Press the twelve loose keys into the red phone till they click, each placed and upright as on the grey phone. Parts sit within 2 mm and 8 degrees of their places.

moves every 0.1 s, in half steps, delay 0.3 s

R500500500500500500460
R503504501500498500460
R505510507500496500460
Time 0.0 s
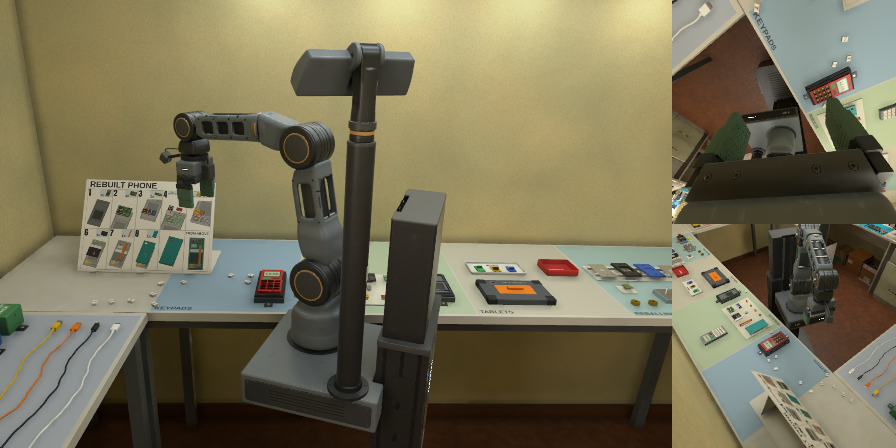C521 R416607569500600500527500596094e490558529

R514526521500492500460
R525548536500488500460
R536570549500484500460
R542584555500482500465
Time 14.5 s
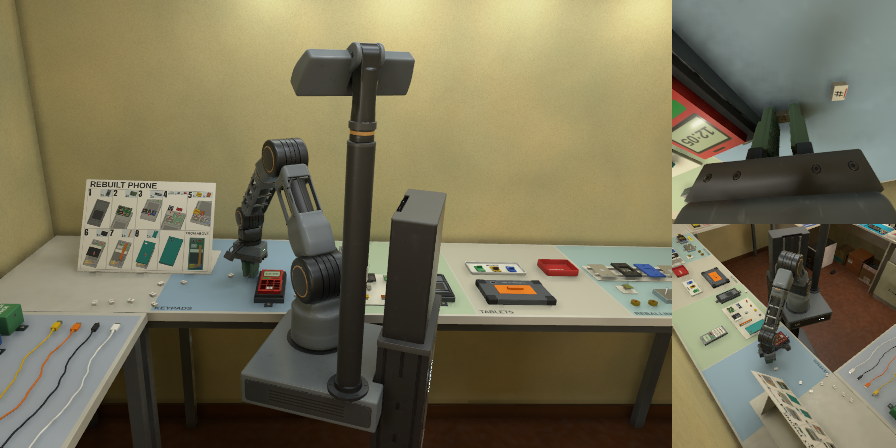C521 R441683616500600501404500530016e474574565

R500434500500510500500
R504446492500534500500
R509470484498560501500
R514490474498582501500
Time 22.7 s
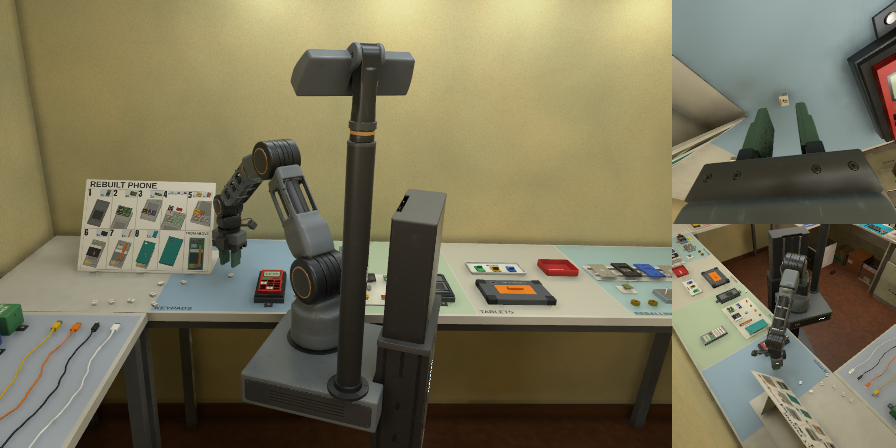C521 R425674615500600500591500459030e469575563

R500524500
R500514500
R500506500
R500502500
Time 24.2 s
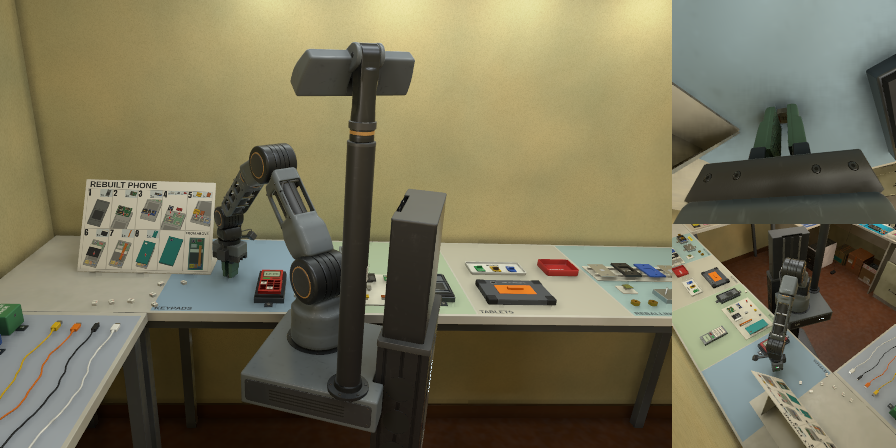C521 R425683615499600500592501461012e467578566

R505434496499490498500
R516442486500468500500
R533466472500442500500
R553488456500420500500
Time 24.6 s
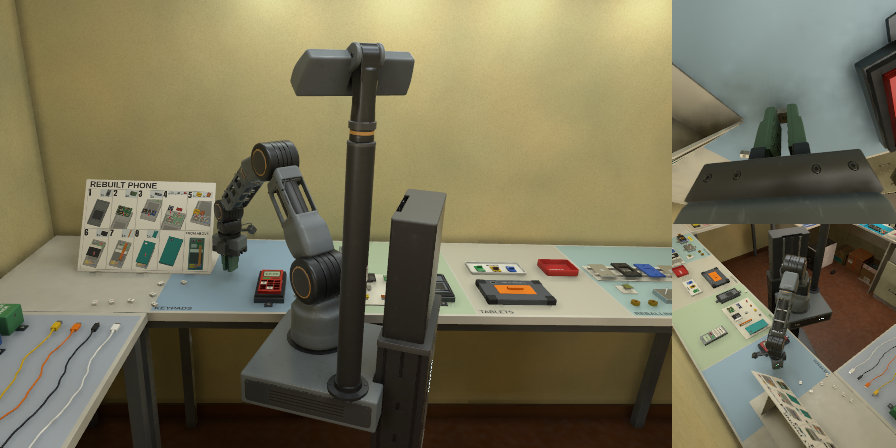C521 R425676615499600500593501463012e468576564

R568496445499404498500
R576500438499398498500
R578500437500398500500
R577500435500398500500
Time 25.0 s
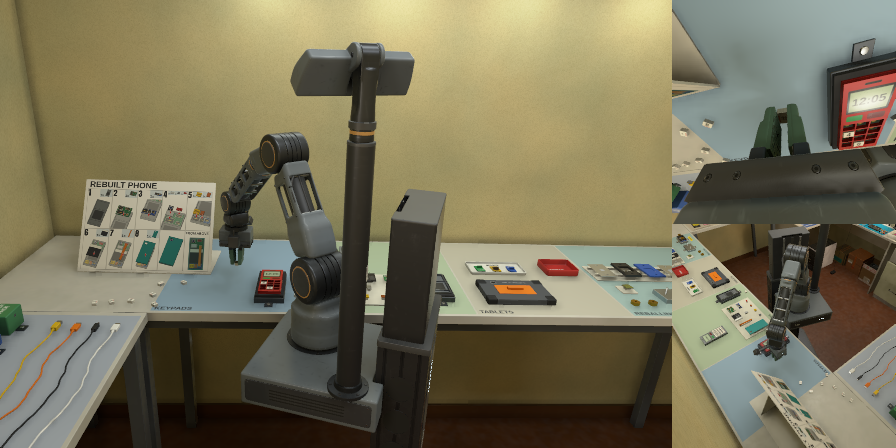C521 R433669608499600500600501508012e475569557

R577500435501398497500
R576502438501398497500
R573506441499400498500
R560512452499412498500
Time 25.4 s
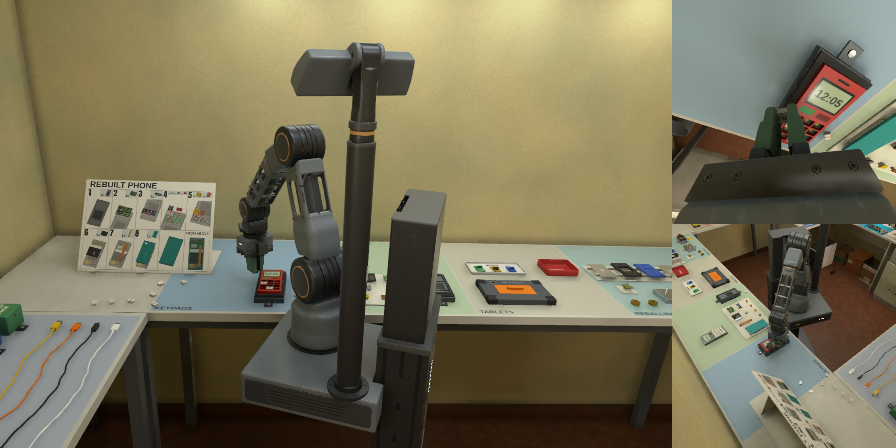C521 R450669595499600500568500573012e485562546

R543518464499428498500
R521514482500456500500
R508506493500482500500
R502500499500496500500
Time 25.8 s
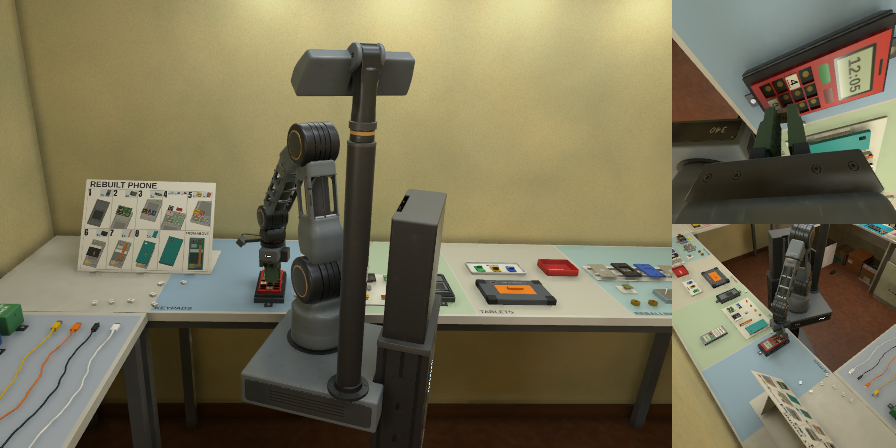C521 R464671584500600501508499600012e493559536

R500500500
hold
hold
hold
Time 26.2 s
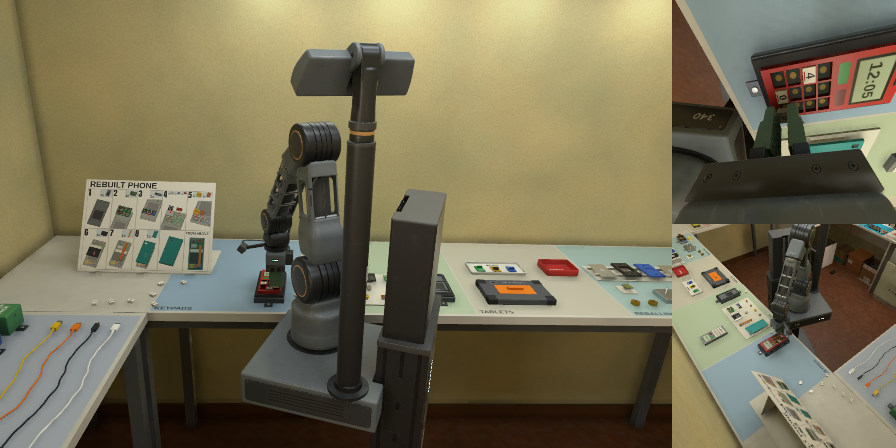C521 R466673582500600500494500600012e494559534

R501504502
R501510504
R501512504
R501512502
R500512500500498500500
R500512500
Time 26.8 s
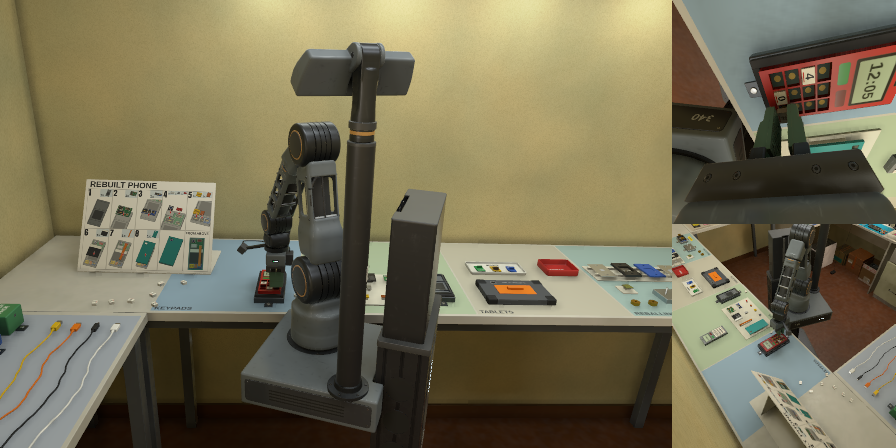C521 R466674583500600500494500600012e494559536

hold
hold
R500502500
R500500500500500500510
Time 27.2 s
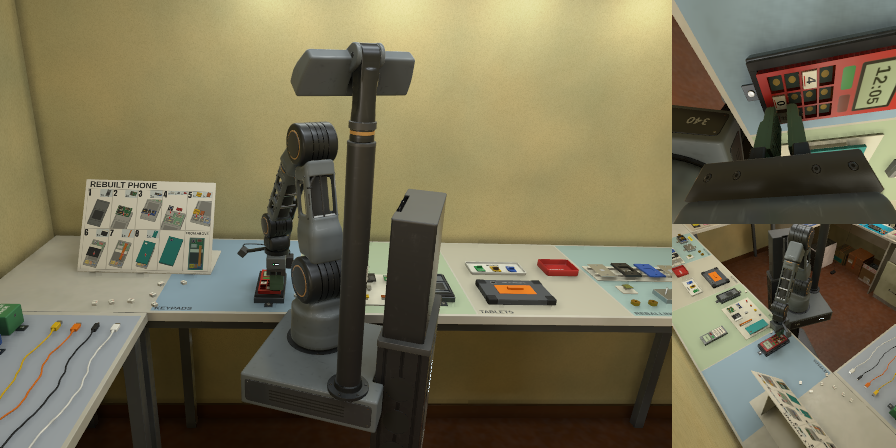C521 R466676583500600500493500600012e492559538

R500500500500500500508
hold
hold
R498498501
R498494501
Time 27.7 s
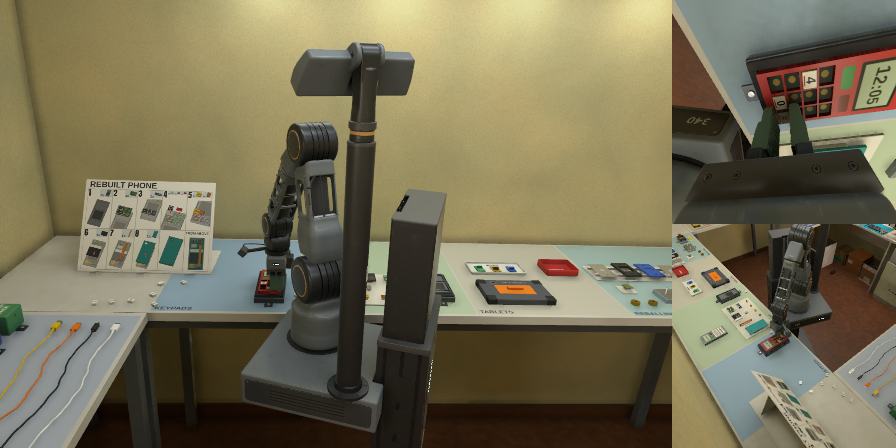C521 R466676583499600500494500600020e493559538

R500488500
hold
hold
hold
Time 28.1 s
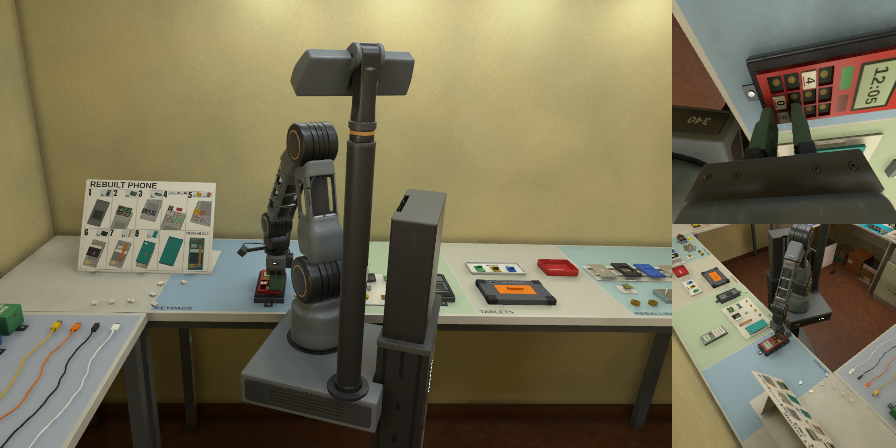C521 R466675583500600500493500600020e493559537

R500500500500500500480
hold
hold
hold
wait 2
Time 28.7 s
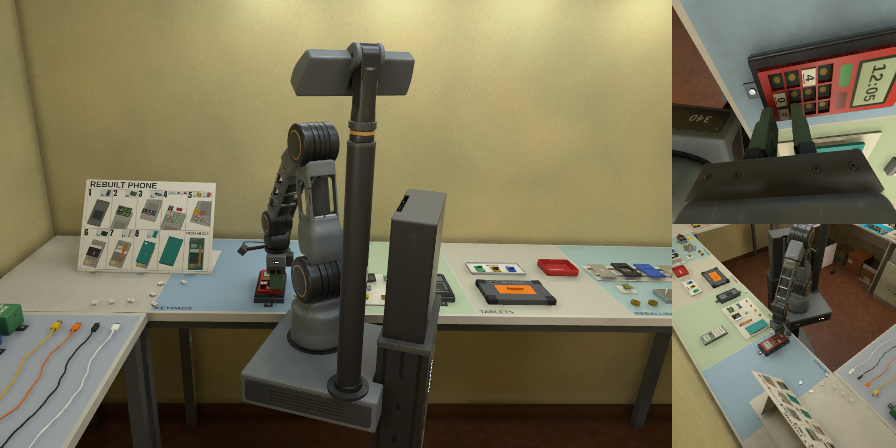C521 R466674583500600500493500600020e493559536

hold
hold
hold
hold
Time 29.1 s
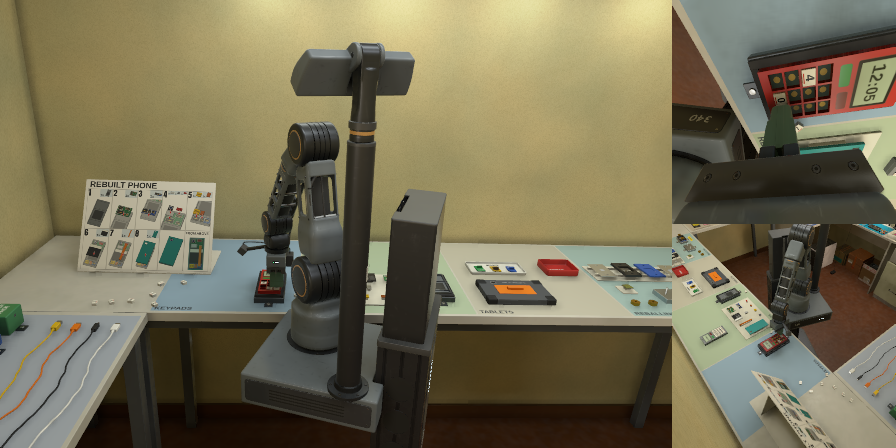C521 R466674583500600500493500600000e493559536

R500506500
R500514500
R500522500
R500526500
R500526500
R500526500499500498500
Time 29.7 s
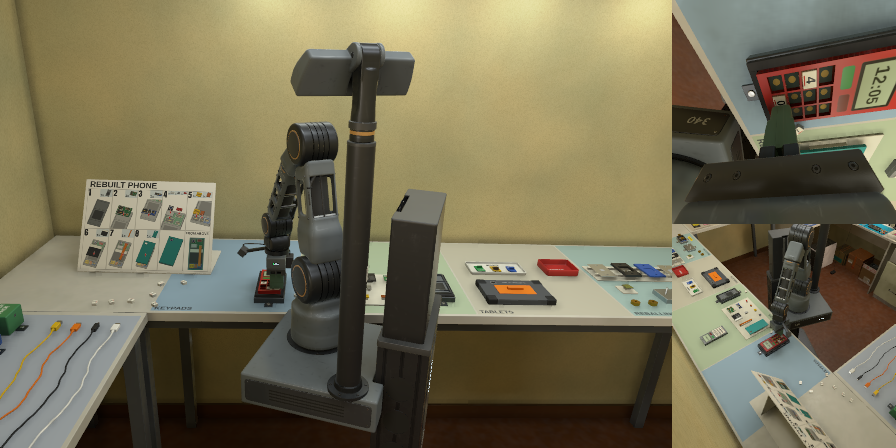C521 R466676583500600500493500600000e493559537

hold
hold
R500516500
R498502501
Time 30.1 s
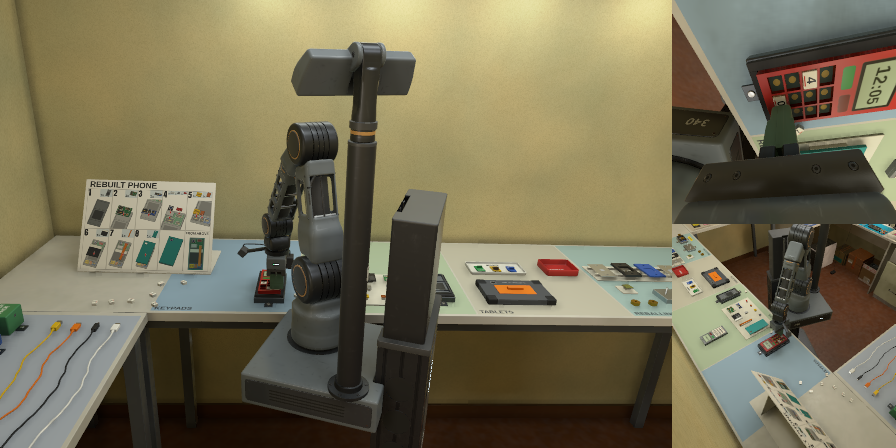C521 R466676583499600501493499600000e492559538

R492480503
R480460505500500500530
R449464511
R416484521
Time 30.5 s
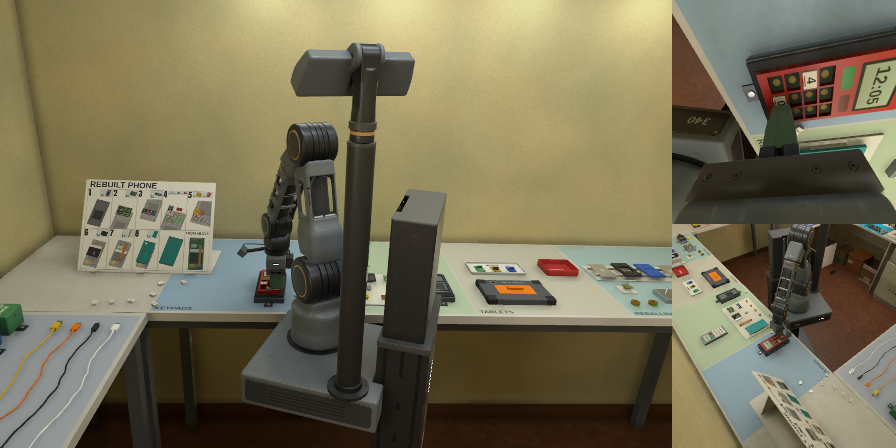C521 R466676583500600500493500600000e493559537

R388498530
R375500531
R369500531
R366500534
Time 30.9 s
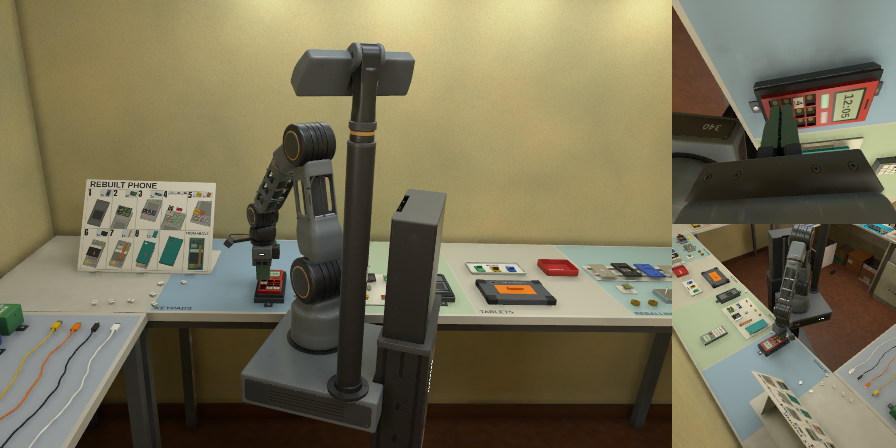C521 R453670586500600500493500600006e491559537

R366500534
R368502533
R369504533
R374506533
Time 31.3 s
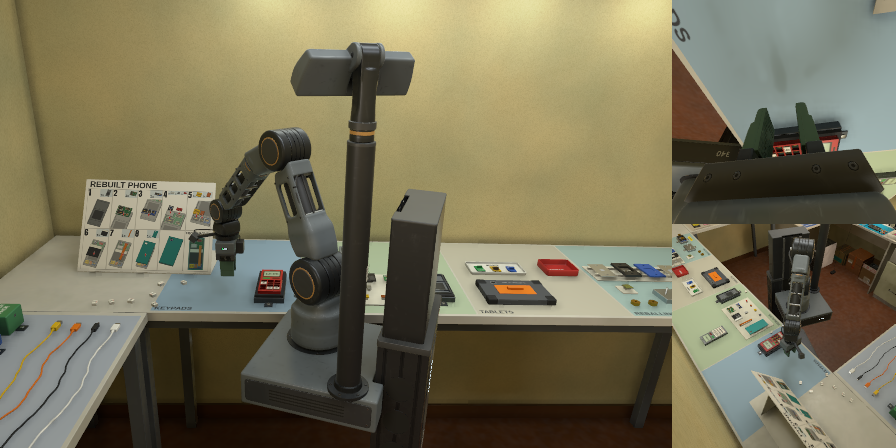C521 R425669592500600500493500600030e476565547

R399514527
R428520519
R461516509
R483506506
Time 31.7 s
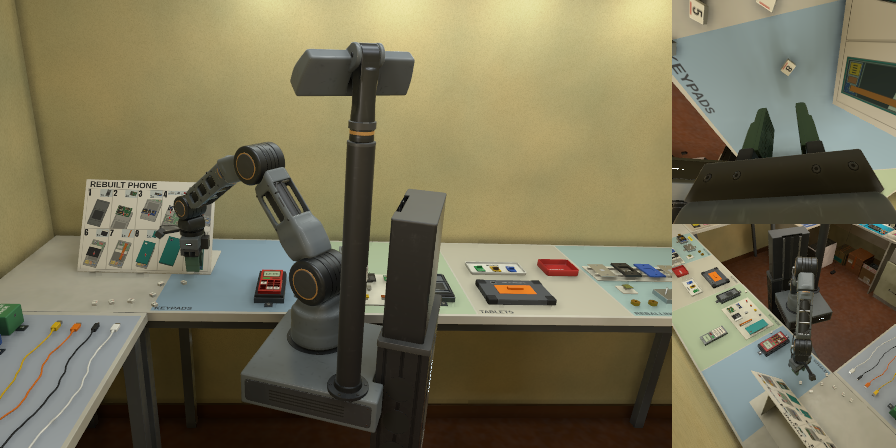C521 R399670598500600500493500600030e460576555

hold
hold
hold
hold
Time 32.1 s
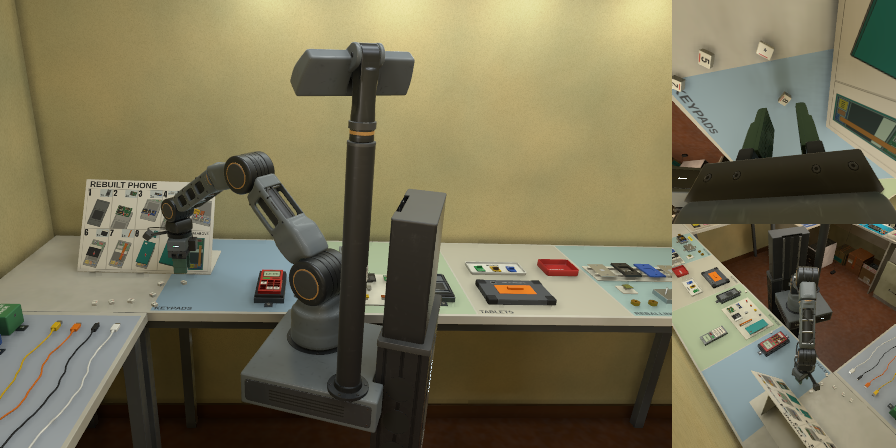C521 R391673600500600500494500600030e453583558

hold
R500504500500522500500
R502508499500548500500
R502514499500572500500
R503518501500586500500
R503518501500580500500
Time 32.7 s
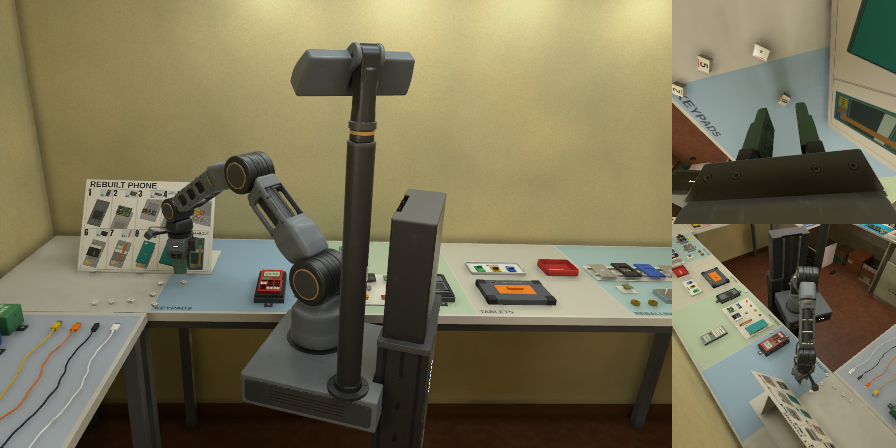C521 R391673600500600500504500600030e453583558

R503514501500566500500
R500508500500540500500
R500504500500518500500
hold
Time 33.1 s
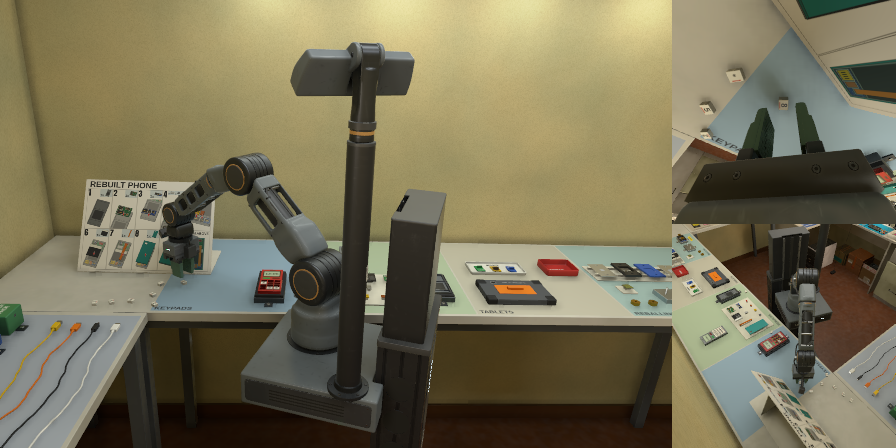C521 R392676600500600500552500586030e452584559

hold
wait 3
R500506500498500501490
R500514500498502501500
R498522501500502500500
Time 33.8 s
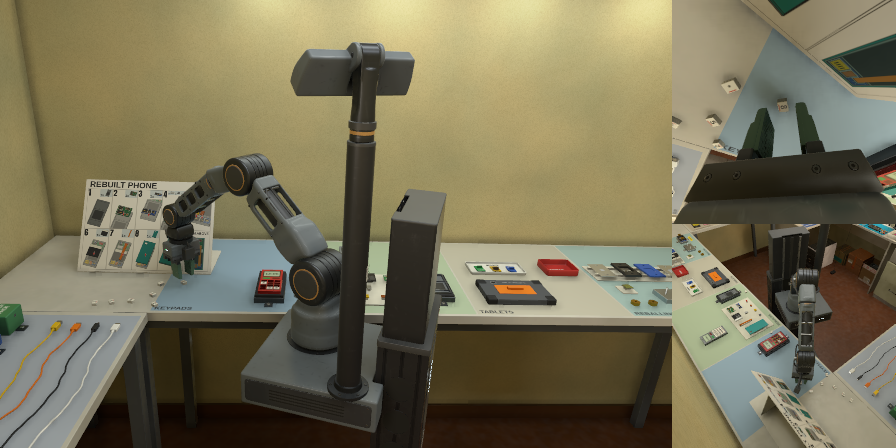C521 R392678600500600500567500574030e452584559

R497524499
R499520498500502500500
R500514500
R500508500
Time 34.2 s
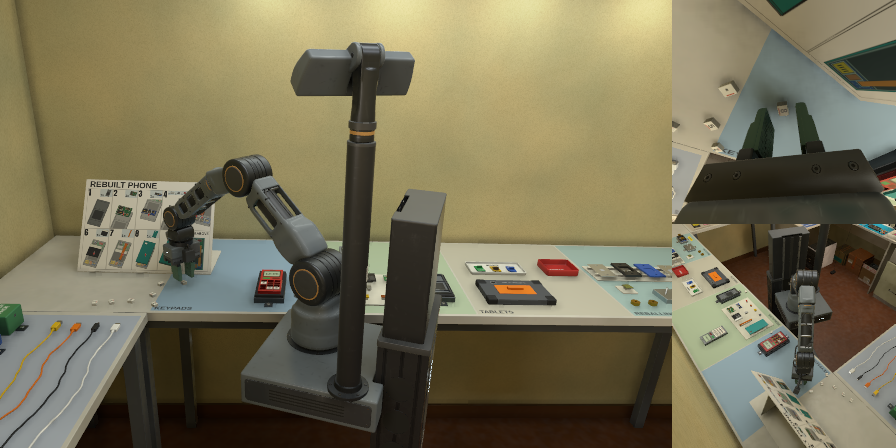C521 R392680600500600500568500574030e451586559

hold
hold
R500500500500500500480
hold
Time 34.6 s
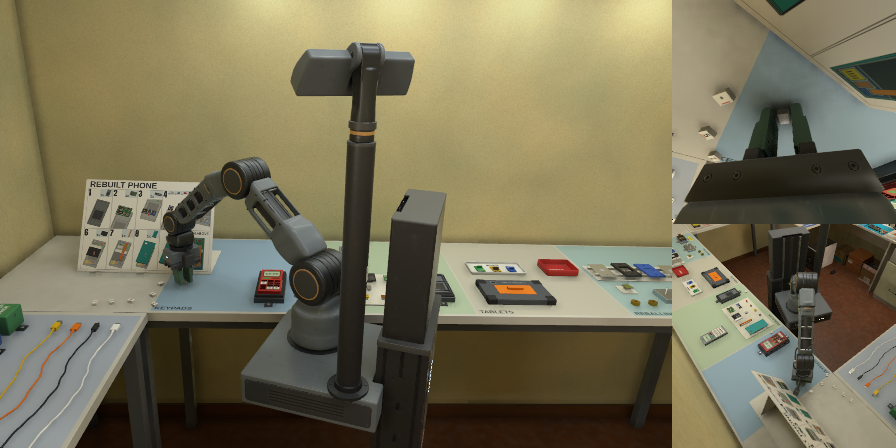C521 R392683600500600500568500573020e450587560

hold
hold
hold
hold
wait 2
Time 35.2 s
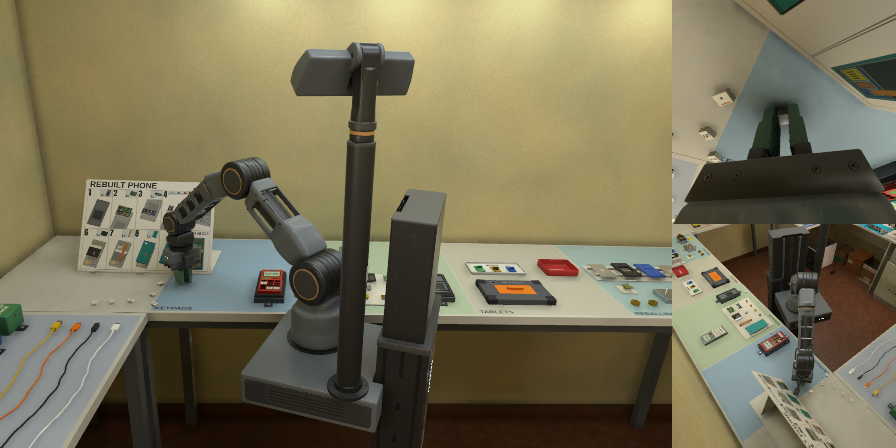C521 R392684600500600500568500573013e450587560

R500488500
R500472500
R502448499500498500500
R508432499500496500500
R530438494500488500500
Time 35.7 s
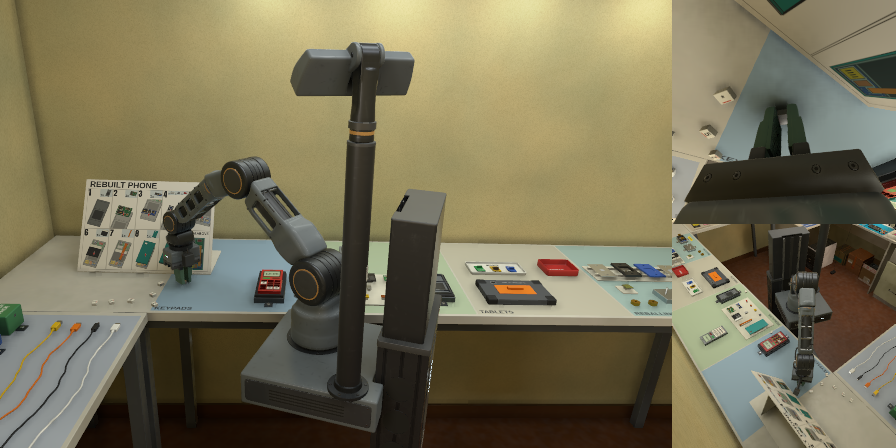C521 R392682600500600500568500573012e450587560

R557460489500476500500
R591482481500466500500
R615494477500462500500
R628500473499460498500
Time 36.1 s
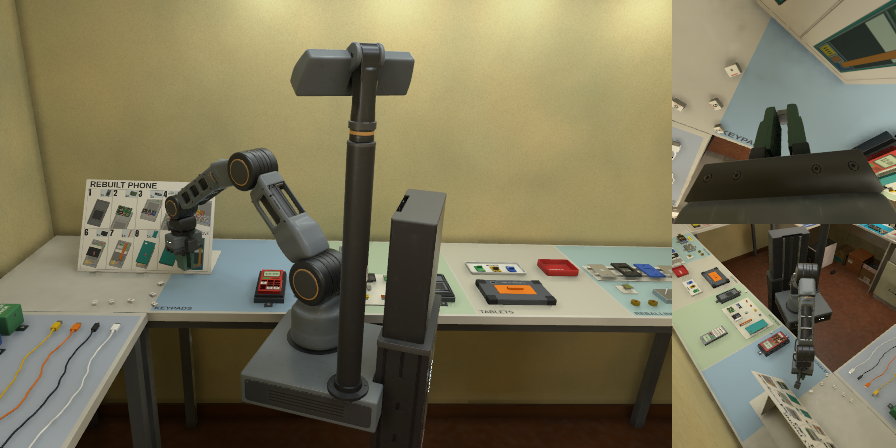C521 R396670599500600500563500577012e455580557

R632500471499460498500
R632500471501460497500
R632500471501460497500
R630504472499458498500
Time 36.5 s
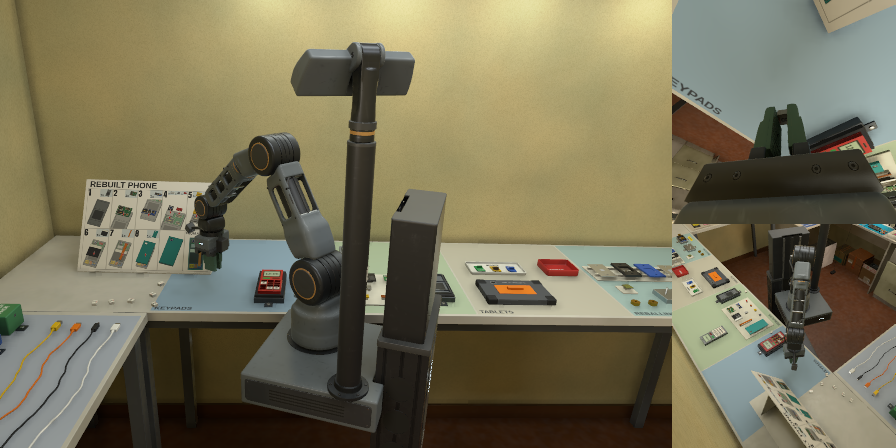C521 R420669594499600500540500592012e469569551

R624510474500460500500
R601516480500466500500
R573520485499472498500
R538516493499482498500
